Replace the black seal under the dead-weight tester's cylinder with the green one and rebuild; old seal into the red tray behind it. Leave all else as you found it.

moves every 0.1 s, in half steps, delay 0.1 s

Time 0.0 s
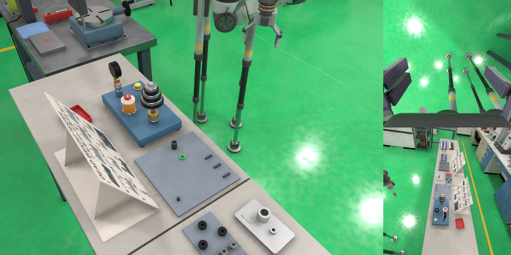C545 R573680552500600500402500521120e625650619

hold
R492494503
R478488506e497496488
R455476514e498500466
R434464519e492496449
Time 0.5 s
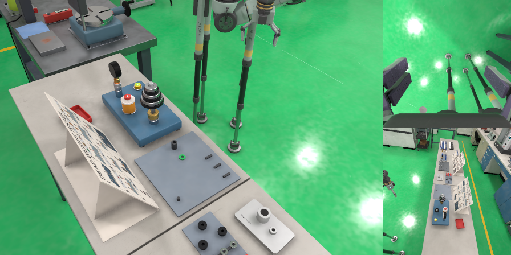C545 R568677553500600500402500521120e624650616

R420454523e485490434
R414450528e479492417
R412452529e472496402
R415454527e464486412
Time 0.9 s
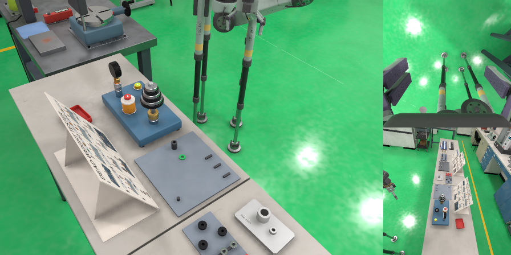C545 R551667559501600499402501521120e620648599

R429462523e463480433
R451472516e472482459
R472484508e482490476
R488494503
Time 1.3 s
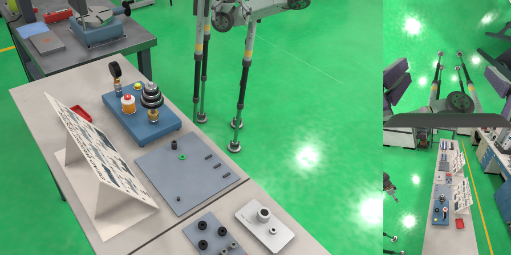C545 R540661563501600500402501521120e614644589

hold
hold
R502500499
B503501498
B509505492
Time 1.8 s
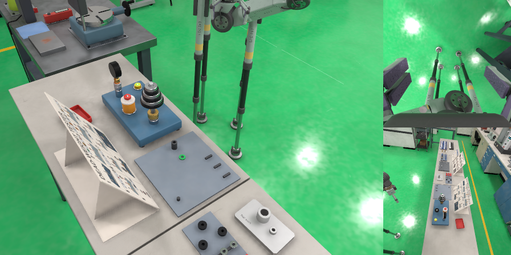C545 R539661562500600500402500521120e613644588

B519510483
B528515473
B537519466
B545522459
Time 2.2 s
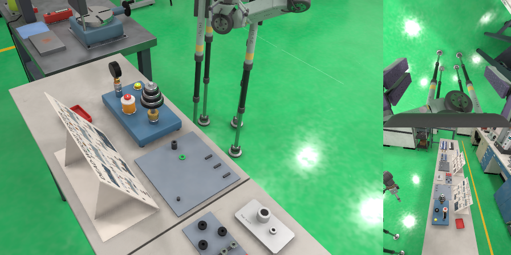C545 R535661554500600500403500526120e610644573

B552525453
B556527449
B560529446
B562530444
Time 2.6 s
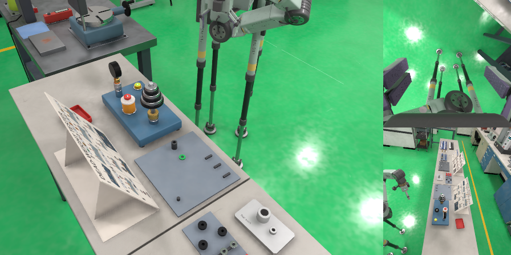C545 R523661534500600500408500539120e599644541

B563530443
B562530443
B560528445
B555526449
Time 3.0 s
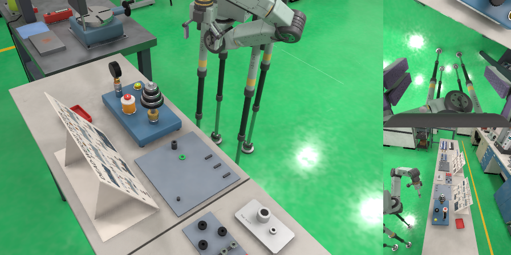C545 R504661510500600500417500556120e582644507

B550524455
B542521462
B534518468
B524513477
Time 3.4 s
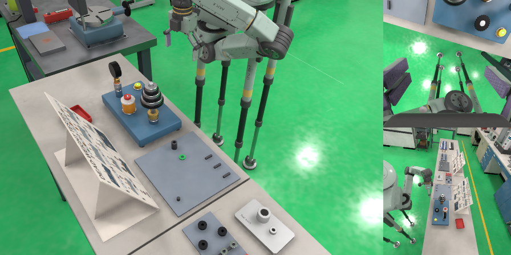C545 R490661498500600500424500564120e566644485

B515508486
B506503494
hold
hold
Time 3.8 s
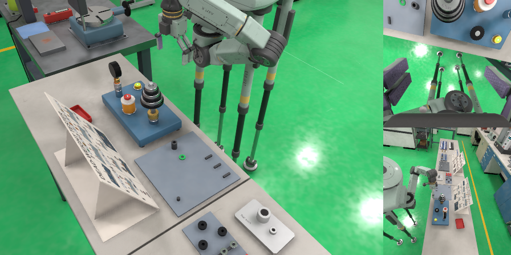C545 R485661494500600500426500567120e562644480

hold
hold
R490504487500510500460e490502492
R476508473500520500460e478506483
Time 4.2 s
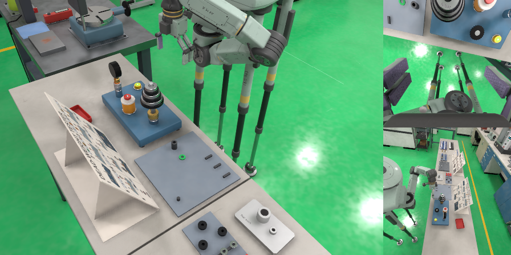C545 R485661495500600500426500568120e562644480

R458516455500524500460e464510473
R447522441500524500460e453516466
R440528434500524500462e449518463
R440536434500524500500e461504479
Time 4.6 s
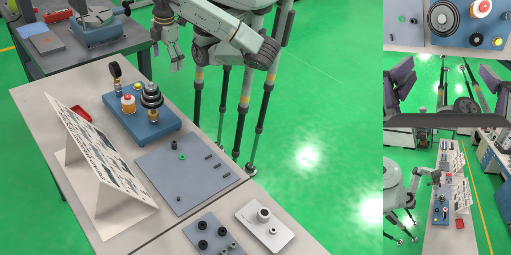C545 R476664484500600501439500579097e553647473

R450544446498524501500e475504487
R464548461497522502500e482520483
R480550479499514503500e494530483
R493550493498506501500
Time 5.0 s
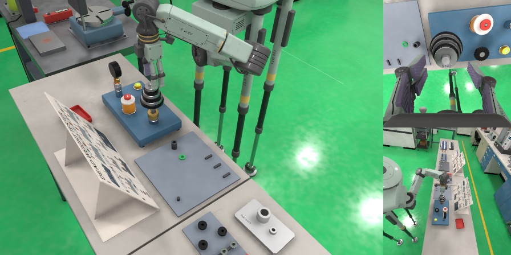C545 R466674474501600501453500588072e548650469

R502544499
R500538500
R500522500
hold
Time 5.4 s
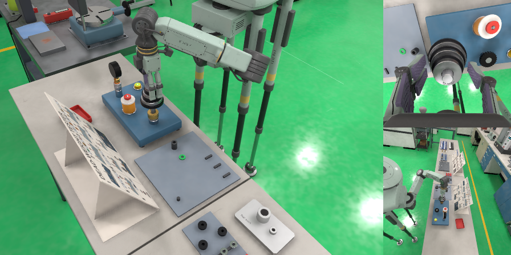C545 R466683474501600500454500589072e550655468

hold
hold
R500500500501500502476
hold
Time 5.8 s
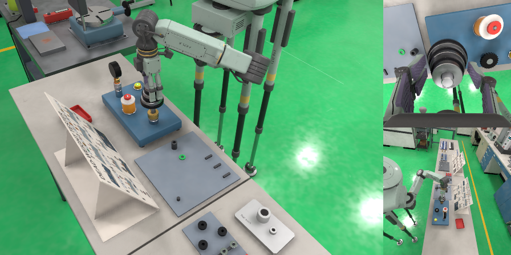C545 R466683474500600500454500589072e550655468

hold
hold
hold
hold
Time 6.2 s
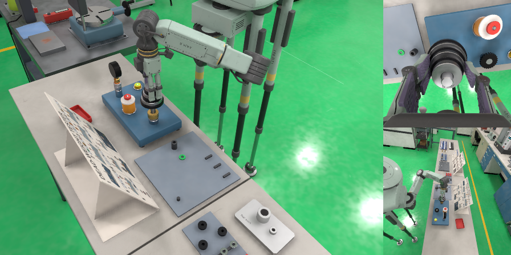C545 R466683474500600500454500589059e550655468

hold
hold
hold
hold
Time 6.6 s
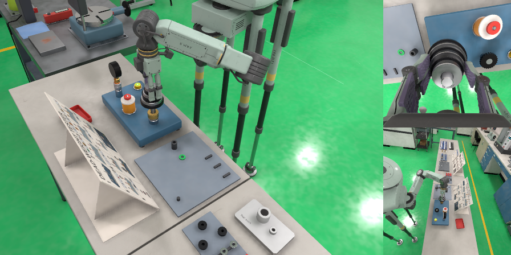C545 R466683474500600500454500589059e550655468

R500488500
R500472500
R500456500
R500446500
R500442500
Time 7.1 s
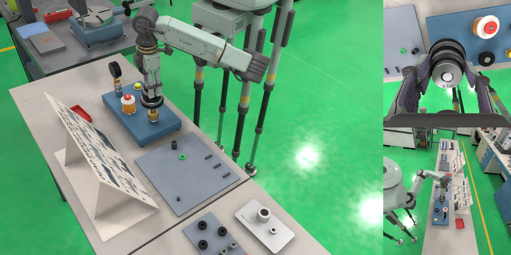C545 R466677474500600500454500589059e548652469

R502444499499498498500e489468512
R505450490499492498500e497470514
R511462477500486500500e503478512
R521486454500482500500e516498507
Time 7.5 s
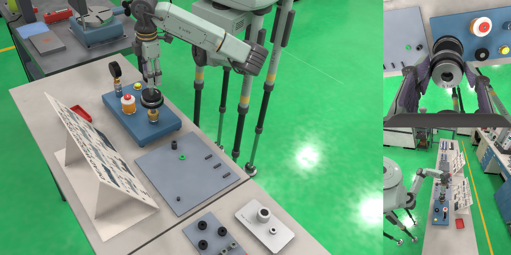C545 R467666472500600500451500587059e547646471

R529510437500482500500e525514503
R535530427500482500500e531526500
R536540421500482500500e531532497
R536548421500480500500e531528500
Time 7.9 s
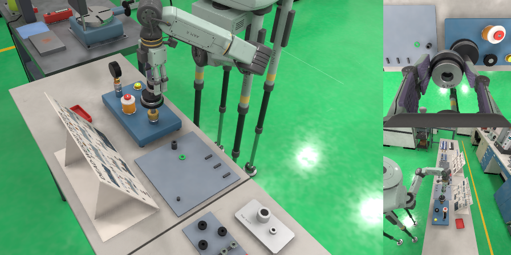C545 R473670459500600501440500580059e553651471

R533554428498482501500e533508512
R534558430497482499500e532506513
R533560432497482499500e524518504
R532564433500482500500e520530497
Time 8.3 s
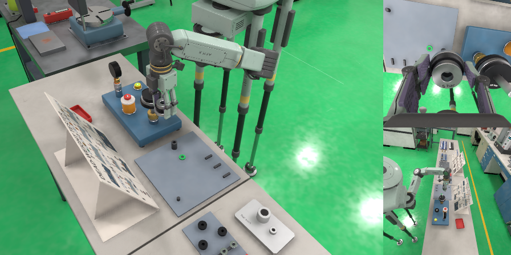C545 R480682443500600500430500571059e559655473

R529568437500482500500
R527570441497482499500
R525572442497482499500
R524576448498482501500
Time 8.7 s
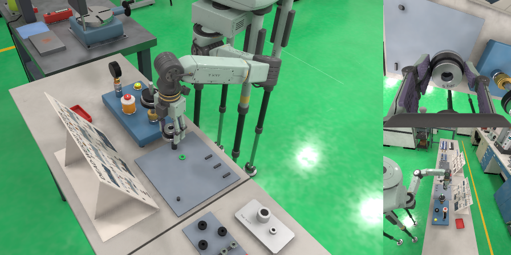C545 R486697430500600500421500561059e562662471

R523578453500482500500
R520582460500482500500
R513582468498482501500
R509572480498482501500
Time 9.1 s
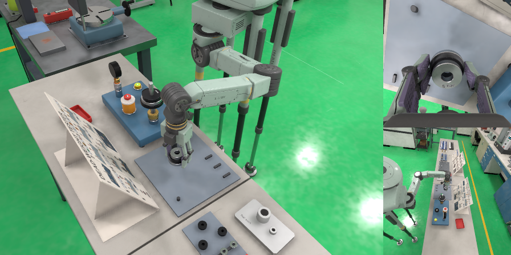C545 R491717419500600501413500548059e564671470

R504558491500482500500
R501538497
R500522500
R498506501498500501500
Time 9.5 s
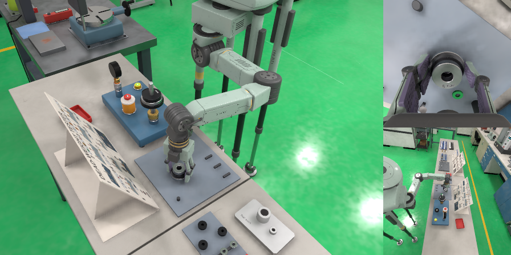C545 R491727418500600501409500541059e565676469

R498500501
hold
hold
R500496500
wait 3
R500500500500500500513
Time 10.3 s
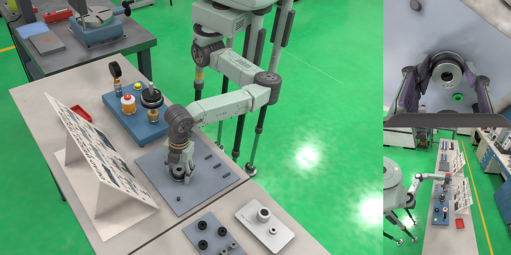C545 R491727418500600500409500541059e565676469

hold
hold
hold
hold
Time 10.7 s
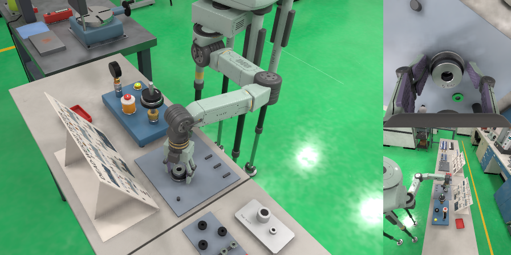C545 R491727418500600500409500541072e565676469

hold
R501484502500500500460
R501466502500500500460
R500452500500500500460
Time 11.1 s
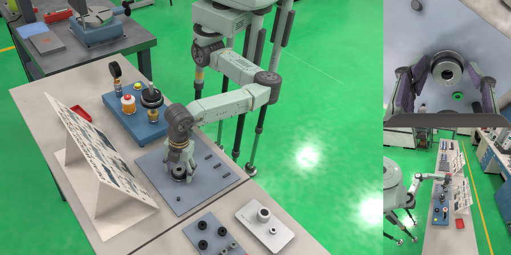C545 R491724418500600500409500541067e565674470

R498446501500500500460
R495432510500504500500
R489416521500510500500
R483408537500514500500
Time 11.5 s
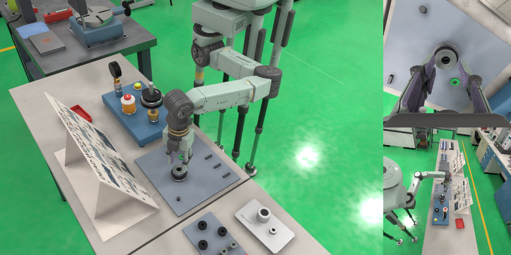C545 R490707421499600500411500545028e563667470

R477406550502514499500
R474410561502512499500
R470414566500512500500
R469420571500514500500
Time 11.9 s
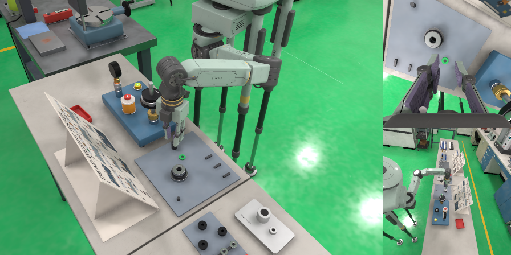C545 R485690432500600500415500553027e561658472

R465422576502514499500
R462426580502514499500
R462430583502512499500
R461434585502512499500e474456511
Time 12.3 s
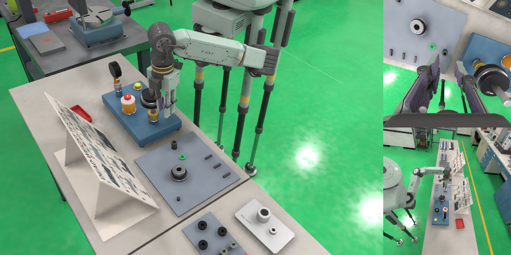C545 R477674449500600499421501561027e557649474

R459444586501512502500e474458511
R458454592501514502500e473462510
R460472591503514501500e473470505
R468508569502514499500
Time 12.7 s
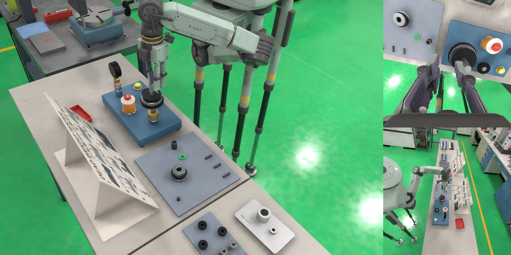C545 R469665468500600499427500568027e551641476

R477540547502512499500
R489560523
R497564507
R500558500501500502500
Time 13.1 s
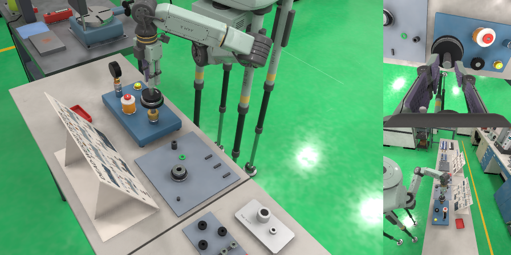C545 R466675474501600500431501572027e551644474

R500548500
R500526500e506510499
R500510500e504500502
hold
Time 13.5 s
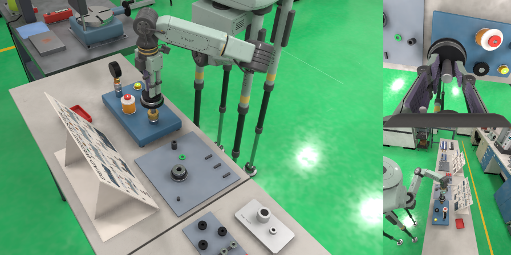C545 R466682474500600500431500572027e552647473

hold
R500502500
R499504498
R499504498
R500504500
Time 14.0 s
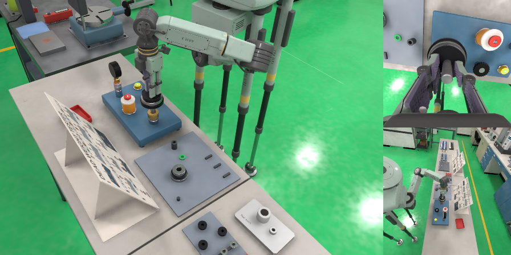C545 R466682474500600500431500572027e552647473

R500506500
R500506500
R500504500
R500500500
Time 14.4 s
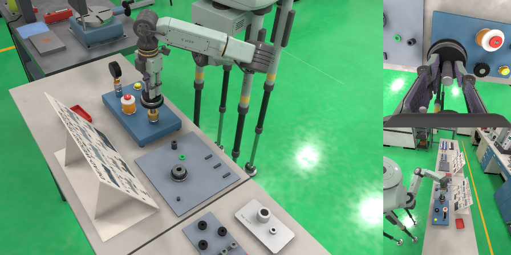C545 R466683474500600500431500572027e553648473

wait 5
R500500500500500500480
hold
hold
hold
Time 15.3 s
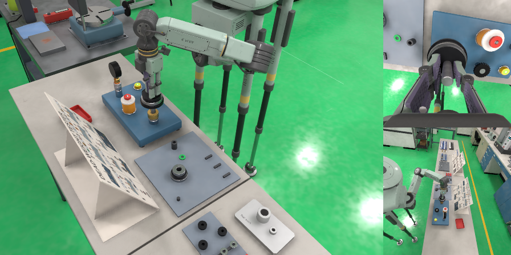C545 R466683474500600500431500572016e553648473

hold
hold
hold
hold
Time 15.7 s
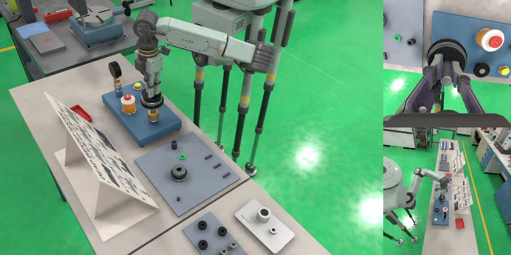C545 R466683474500600500431500572014e553648473

hold
hold
R500488500
R500474500
R500460500
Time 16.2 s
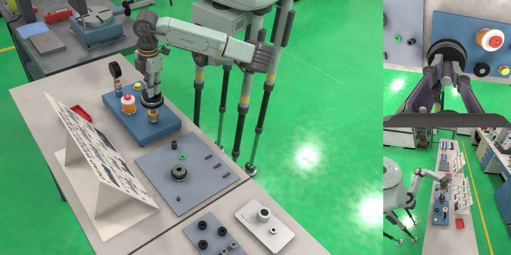C545 R466682474500600500431500572014e552647473

R500450500
R500438493500498500500
R500438481500496500500
R502464461498494501500
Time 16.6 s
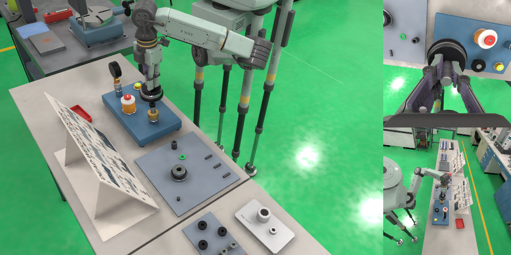C545 R466671472500600501430500571014e550643474

R504496441498494501500e501504497
R504528427500494500500e503520489
R503548418500492500500e504532483
R501562422500492500500e503538482
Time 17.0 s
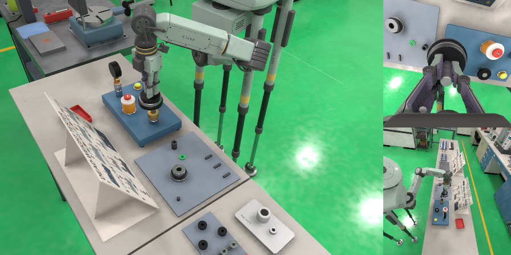C545 R467677457500600500426500568014e550647472

R501570426500494500500e503540482
R503574432498494501500e503542482
R503580437498494501500e503544482
R503582444500494500500e502542485
